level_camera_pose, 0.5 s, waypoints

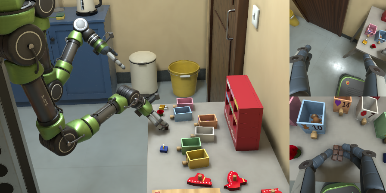R 27 899 1320, 66 75 -7, 13 -20 -97, 24, tips 0 -21 145, 12 19 145, -12 20 146. L -173 719 1616, 60 77 23, 35 0 -94, 126, tips 0 75 145, 12 -74 147, -12 -74 147. Base. Camera 920, -3 50 87, 100 6 0
R507725580566575493513480403024t500500500i500500500m500500500 L457680654560577523535500406126t500500500i500500500m500500500 B500500500

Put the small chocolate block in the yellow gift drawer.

R508714578566575494514480403009t500502500m500496499
